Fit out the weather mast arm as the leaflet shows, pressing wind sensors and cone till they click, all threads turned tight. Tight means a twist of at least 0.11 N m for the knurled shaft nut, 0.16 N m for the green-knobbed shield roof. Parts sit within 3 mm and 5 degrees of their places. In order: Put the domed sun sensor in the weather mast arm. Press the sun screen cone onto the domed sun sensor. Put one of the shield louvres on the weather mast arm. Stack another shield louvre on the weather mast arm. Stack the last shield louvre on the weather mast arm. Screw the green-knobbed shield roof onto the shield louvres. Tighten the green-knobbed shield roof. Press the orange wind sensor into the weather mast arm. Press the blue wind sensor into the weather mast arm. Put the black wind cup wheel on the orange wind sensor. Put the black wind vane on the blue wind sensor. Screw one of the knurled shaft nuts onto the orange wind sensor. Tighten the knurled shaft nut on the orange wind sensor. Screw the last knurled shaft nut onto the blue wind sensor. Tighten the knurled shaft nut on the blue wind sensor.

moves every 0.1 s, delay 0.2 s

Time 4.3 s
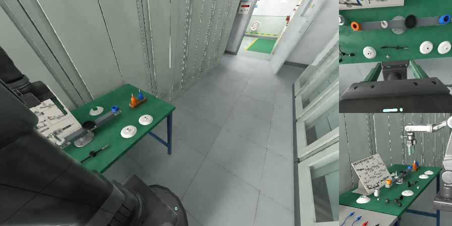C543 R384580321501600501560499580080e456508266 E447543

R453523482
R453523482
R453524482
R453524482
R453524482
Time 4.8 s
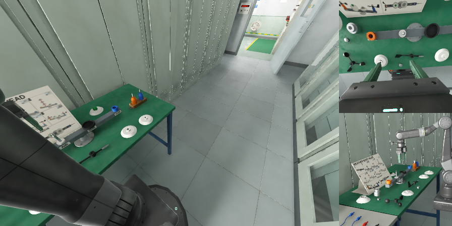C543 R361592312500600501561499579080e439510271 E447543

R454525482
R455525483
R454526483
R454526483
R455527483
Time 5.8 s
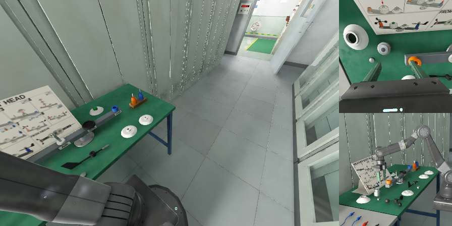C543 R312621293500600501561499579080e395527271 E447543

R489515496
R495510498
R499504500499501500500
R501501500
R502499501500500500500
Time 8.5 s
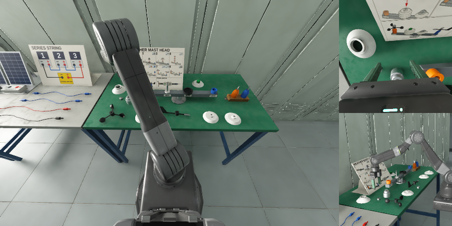C550 R430627422500600500600500499080e464530345 E500550

R500500464
R500504461
R500508466
R500512474
R501520485
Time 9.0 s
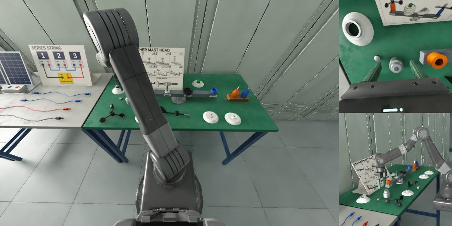C550 R430628407500600500600500499080e466523334 E500550

R501526494
R501528499
R501525500
R501517499
R501510499
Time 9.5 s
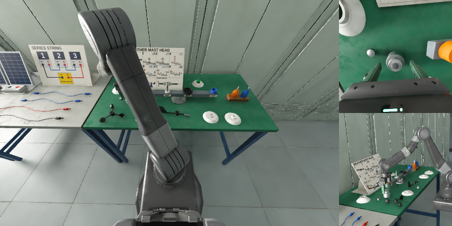C550 R430640402500600500600500499080e463526337 E500550

R501504499
hold
hold
hold
hold
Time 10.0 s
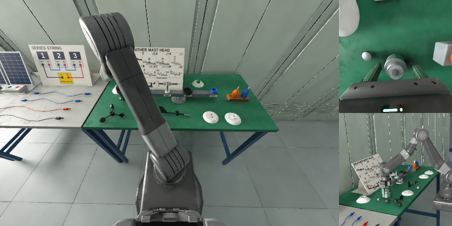C550 R430644402500600500600500499080e462527338 E500550

hold
R502498499
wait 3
R501499499500500500460
R501499499500500500460
R500499499501500500460
hold
R501499499500500500460
R502499499500500500460
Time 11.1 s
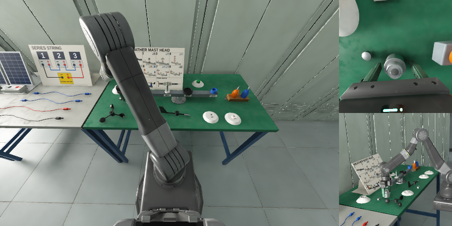C550 R430644402500600500600500499066e462526338 E500550

R502499499500500500490
R501499499500500500490
R501499499500500500490
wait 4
R501494499
R501487498
R504478493
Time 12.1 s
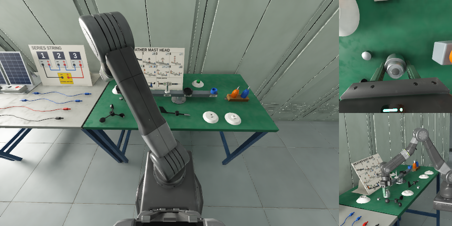C550 R430644402500600500600500499055e462526338 E500550

R509471487
R520465483
R531464482
R542468485
R548474489
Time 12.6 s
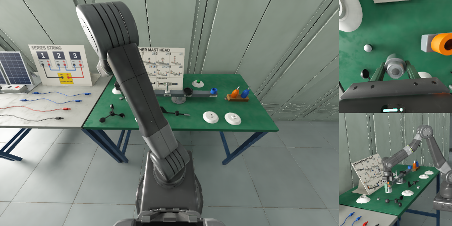C550 R436631396500600501600500499055e472518327 E500550

R552479493
R553483495
R555486497
R556488499
R556490501500500500500
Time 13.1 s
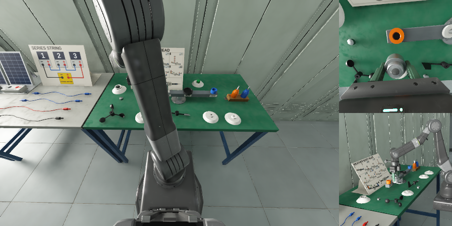C550 R461619392500600500600500499055e487511316 E500550

R556492503
R556494505
R556495506
R556497507
R556498509
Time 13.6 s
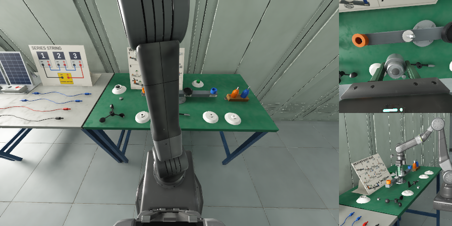C550 R491615394499600500600501499055e496510314 E500550

R555499512
R554501514
R551504516
R546505519
R535506520
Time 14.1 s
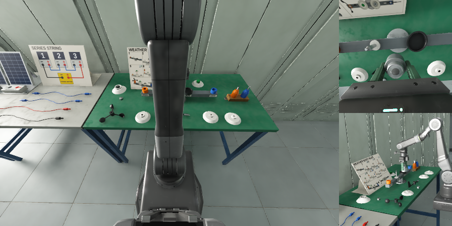C550 R520615399500600500600500499055e503512322 E500550

R525507520
R514506516
R506503511
R501500505
hold
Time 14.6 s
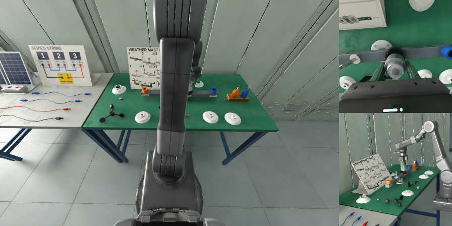C550 R534619409500600500600500499055e507516332 E500550

hold
hold
hold
R499499499
R498499499
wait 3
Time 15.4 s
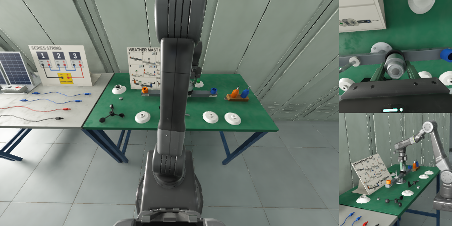C550 R533619410500600500600500499055e507516333 E500550

R500502499
R499505499
R499507499
R499507499
R500507499
R500506499
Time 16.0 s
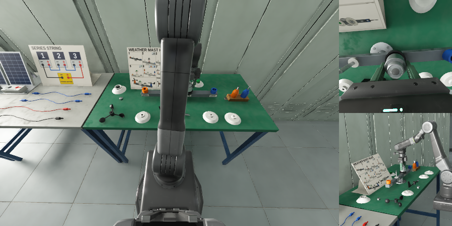C550 R533622410500600500600500499055e507516334 E500550

R500505499
R500505499
hold
hold
R499500499500500500521
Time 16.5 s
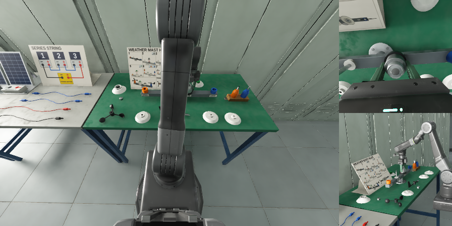C550 R533625410500600500600500499055e507517336 E500550

hold
hold
hold
hold
hold
R500499499
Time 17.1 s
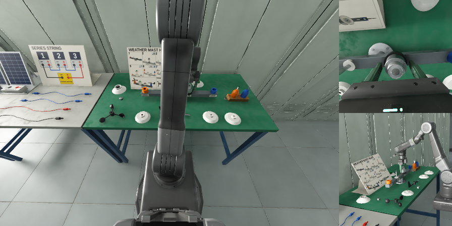C550 R533625410500600500600500499076e507517336 E500550

R500494499
R500488499
R500478499
R500470499
R499466499
R496469499
R485475502
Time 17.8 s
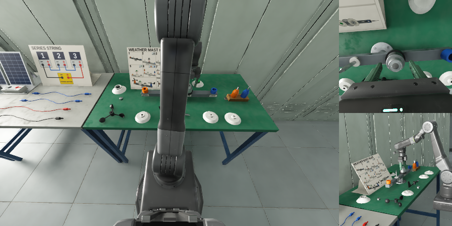C550 R533614410500600500600500499076e506515330 E500550

R473482505
R461489508
R452495509
R447500510
R446503510
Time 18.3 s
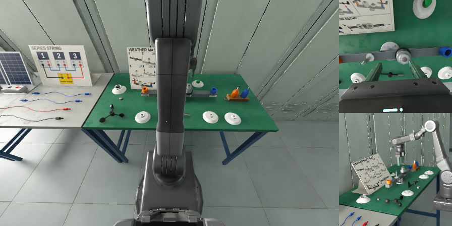C550 R517605413501600500600499499076e501514328 E500550

R446505510
R447507510500500501500
R447508511
R447509511
R447510510
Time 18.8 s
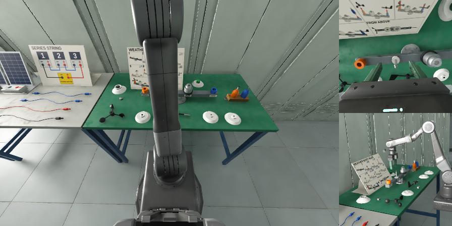C550 R492608418500600500600500499076e492516333 E500550

R448510510
R448511510
R448512510
R449512509
R449512509
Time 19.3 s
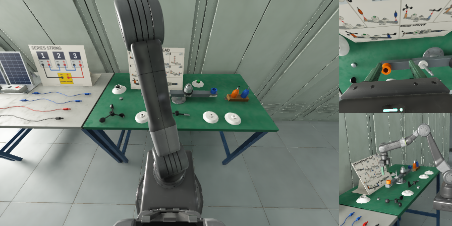C550 R463614424500600500600500499076e479522341 E500550

R449513510
R449514510
R449514510
R449514510
R449515510
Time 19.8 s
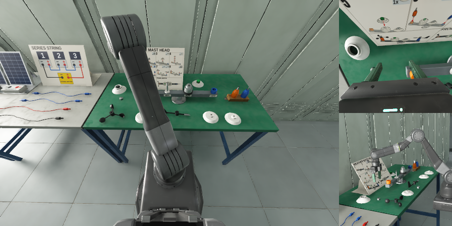C550 R433622430500600500600500499076e465532349 E500550

R450516510
R453517509
R457517508
R465515507
R474512505
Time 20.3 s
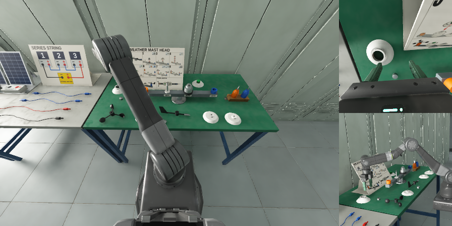C550 R407631436500600500600500499076e449548357 E500550

R484509503
R491507501
hold
hold
hold
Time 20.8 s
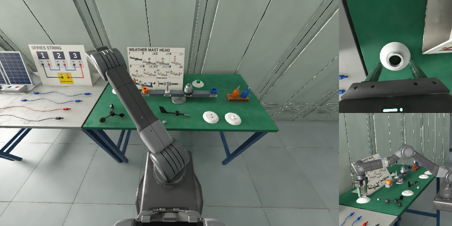C550 R398636438500600500600500499076e443556359 E500550

R501499499
hold
R502499499
hold
hold
hold
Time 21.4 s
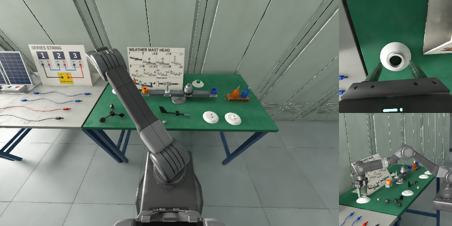C550 R399636438500600500600500499076e444555359 E500550

R501501500
R501505500
R501510500
R501512500
R501510500
R501507499
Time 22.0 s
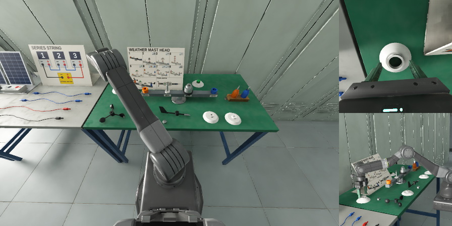C550 R399640438500600500600500499076e443557360 E500550

hold
hold
hold
R501496499
R501493499
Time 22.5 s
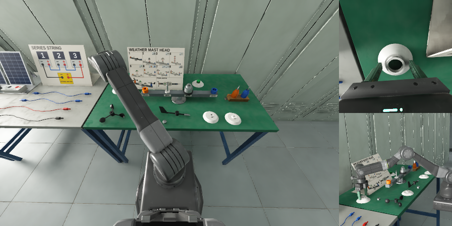C550 R399642438500600500600500499076e443557360 E500550

R501488500
R501485500
R501487499
R501492499
R500496499
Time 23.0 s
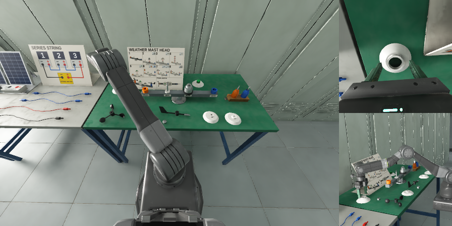C550 R399637438500600500600500499076e444556359 E500550

hold
hold
hold
R501502499
R501505499
R501510499
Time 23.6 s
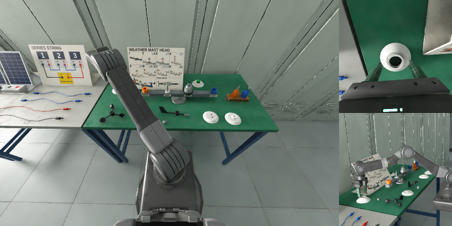C550 R398636438500600500600500499076e443556359 E500550

R501512499
R501511499
R501506499
R501502499
hold
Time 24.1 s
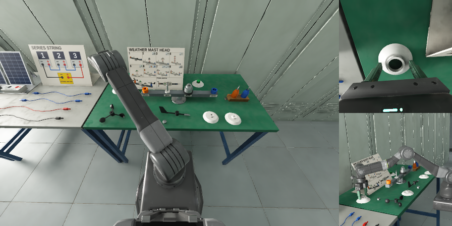C550 R399642438500600500600500499076e443557360 E500550

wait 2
R501499500500500500460
R501499499500500500460
R501499499500500500460
hold
R501499499500500500460
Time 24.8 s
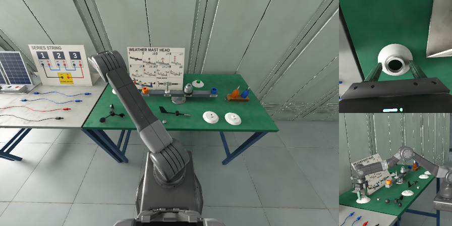C550 R399642438500600500600500499051e443558360 E500550

R501499499500500500490
R501499499500500500490
R500499499500500500490
R500499499500500500490
R501499499500500500490
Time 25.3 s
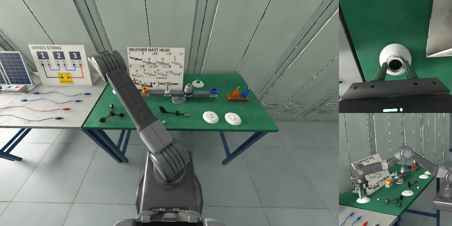C550 R399642438500600500600500499047e443558360 E500550

hold
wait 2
R501494500
R501488499
R501480493
R503474486
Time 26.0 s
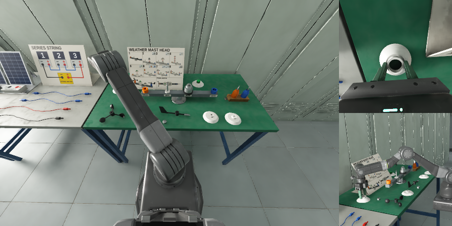C550 R399640438500600500600500499046e443557360 E500550

R515468483
R530467482
R541468483
R546471484
R548474486500500500500
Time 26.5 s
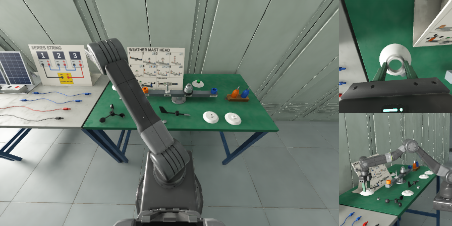C550 R412623429500600500600500499046e452541352 E500550

R550477487
R552478488
R552479489
R553480489
R553482489
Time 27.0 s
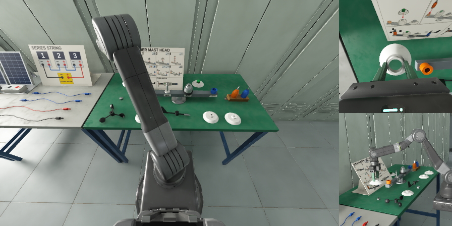C550 R436613424500600500600500499046e469526342 E500550

R553483490
R553484491
R554484491
R555485490
R555486491
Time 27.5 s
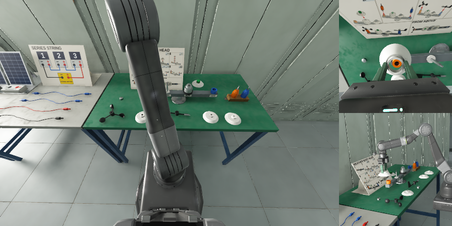C550 R464604419500600500600500499046e483517333 E500550

R554488491
R554489491
R555490492
R555491492
R555493492
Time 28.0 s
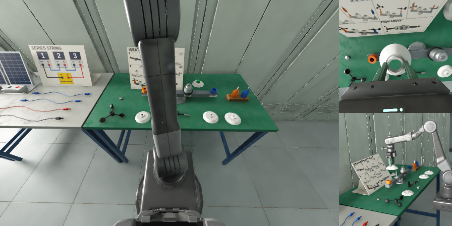C550 R496598415500600500600500499046e494513326 E500550

R555496492
R555498492
R553502493
R549508494
R537516495
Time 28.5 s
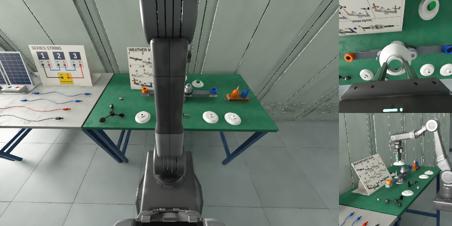C550 R524597411500600500600500499046e502512325 E500550

R525522496
R512526498
R503526499
R499520499
R499513499
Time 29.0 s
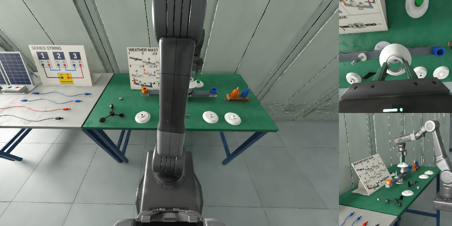C550 R534609410500600500600500499046e506514329 E500550

hold
R500501499
hold
hold
R499499499
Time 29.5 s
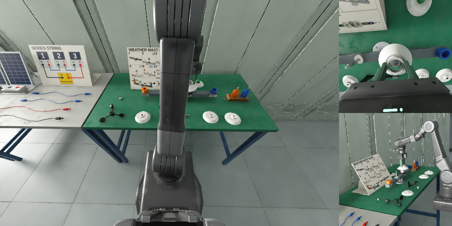C550 R534613410500600500600500499049e506515331 E500550

hold
R499499499
R498499499
hold
hold
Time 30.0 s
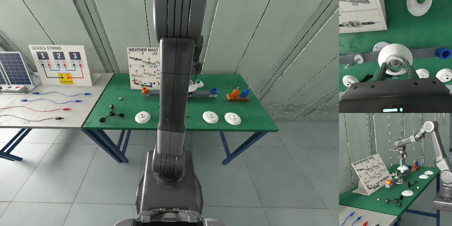C550 R533612410500600500600500499051e506515330 E500550

hold
R500503499
R500508499
R500510499
R500509499
R500508499
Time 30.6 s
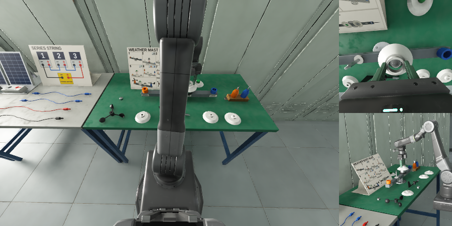C550 R533615410500600500600500499051e506515332 E500550

R500508499
R499508499
R499508499
R499509499
R499511499
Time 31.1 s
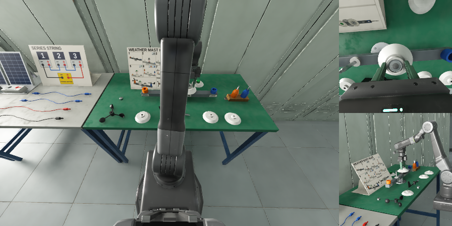C550 R533619410501600500600499499051e507516333 E500550

R499512499
hold
R499507499
R499504499
R499501499
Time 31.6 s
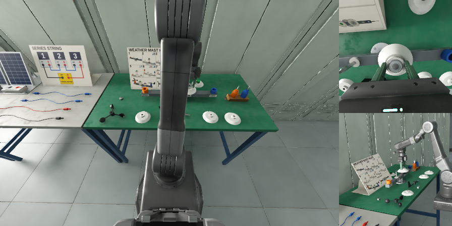C550 R533619411500600501600500499051e507516334 E500550

R499499499
hold
hold
R499499498500500501519
hold
R500499499
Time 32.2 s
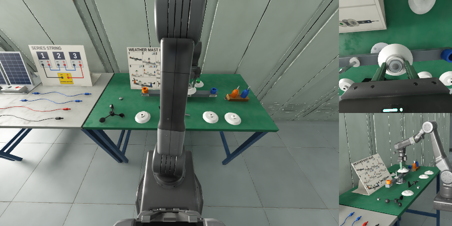C550 R533619410500600500600500499051e507516333 E500550

hold
hold
hold
R500499499
R500495499
R500489499
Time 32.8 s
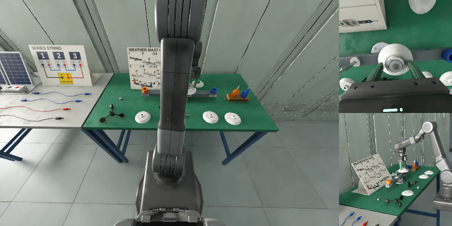C550 R533619410499600500600501499070e507516333 E500550

R500480499
R501473498
R506474494
R514480490
R526490483
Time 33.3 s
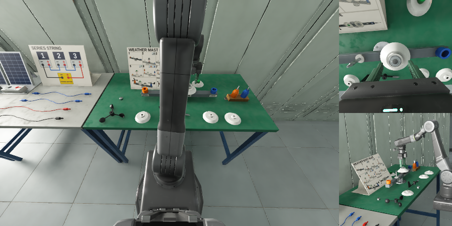C550 R535608409500600500600500499070e507514328 E500550

R535499477
R541508473
R542513471
R543517471
R543519472
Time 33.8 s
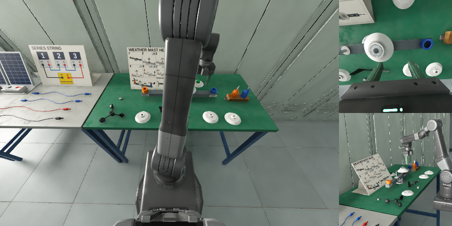C550 R553610398499600500600501499070e512513324 E500550

R542520472
R541521472
R541522473
R541523473
R541523473
